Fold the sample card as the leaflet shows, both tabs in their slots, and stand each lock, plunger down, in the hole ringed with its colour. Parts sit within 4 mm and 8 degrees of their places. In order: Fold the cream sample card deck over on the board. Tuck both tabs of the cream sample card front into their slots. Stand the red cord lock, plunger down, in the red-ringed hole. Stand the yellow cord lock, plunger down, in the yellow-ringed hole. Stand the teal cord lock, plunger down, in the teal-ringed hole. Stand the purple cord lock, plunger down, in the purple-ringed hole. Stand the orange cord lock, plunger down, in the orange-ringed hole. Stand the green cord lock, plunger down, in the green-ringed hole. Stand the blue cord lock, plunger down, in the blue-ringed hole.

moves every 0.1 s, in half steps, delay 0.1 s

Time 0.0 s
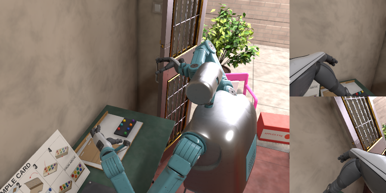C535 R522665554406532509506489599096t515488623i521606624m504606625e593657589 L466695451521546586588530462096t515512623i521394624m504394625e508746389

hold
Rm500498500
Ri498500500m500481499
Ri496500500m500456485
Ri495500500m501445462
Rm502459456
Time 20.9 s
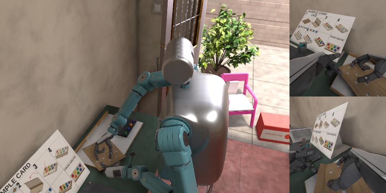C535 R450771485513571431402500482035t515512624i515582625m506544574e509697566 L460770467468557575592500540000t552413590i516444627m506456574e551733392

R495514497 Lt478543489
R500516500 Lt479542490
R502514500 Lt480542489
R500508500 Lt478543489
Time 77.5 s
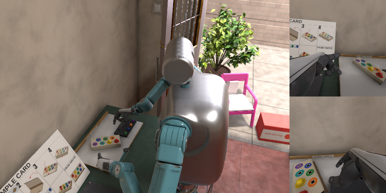C535 R465760543457577453425500567021t515522625i515572626m506544574e553695594 L460754462502571571600500497000t552413590i516444626m506456574e514716361

R522520578498454500500 Lt479542490
R514520552500472500500 Lt480542489
R508514525500486500500 Lt478544489
Lt479542490
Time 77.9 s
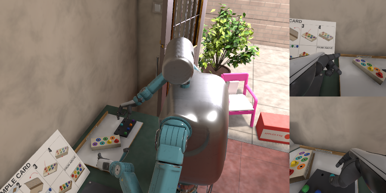C535 R470763559476576440407500537021t515522625i515572626m506544574e559685599 L460754462502571571600500497000t552413590i516444626m506456574e514717361

Lt479542490
Lt478544489
Lt479542490
Lt480542489
Lt478544489
Lt478544488
R498504498t499504500i500494500 Lt479542489
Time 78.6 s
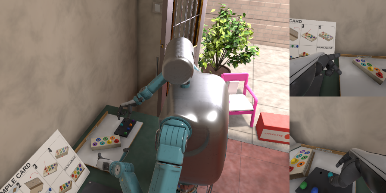C535 R471764560477576440406500535021t515522625i515572626m506544574e559685599 L460754462502571571600500497000t552413590i516444626m506456574e514717361

R494520489t499505500i500493500 Lt479542490
R493532481t500505500i500493500 Lt480542489
R495532479t500505500i500493500 Lt479542490
R496524484t500505500i500493500 Lt479543489
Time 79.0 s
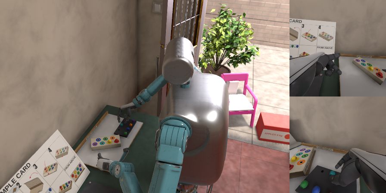C535 R470768557478576439406500535013t515527625i515566626m506544574e558689598 L460754462502571571600500497000t552413590i516444626m506456574e514717361

R496514490t500505500i501493500 Lt479542490
R497506496t500505500i501493500 Lt478544489
Rt500505500i501493500 Lt479542490
Rt500502499i501496499 Lt480542490
